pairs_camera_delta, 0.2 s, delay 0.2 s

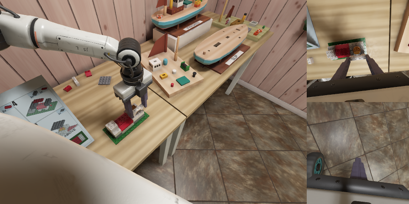R 385 797 610, 32 53 78, 85 20 -49, 0. L -64 30 584, 0 62 79, 69 -57 45, 62. Base. Head 25 52. Camera 1305, 0 -62 -79

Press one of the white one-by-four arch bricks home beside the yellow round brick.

R: position x=+0 y=+0 z=+0 | L: position x=+0 y=+13 z=+18 rotation rx=+0.1 ry=+0.0 rz=+0.0 grip=-10
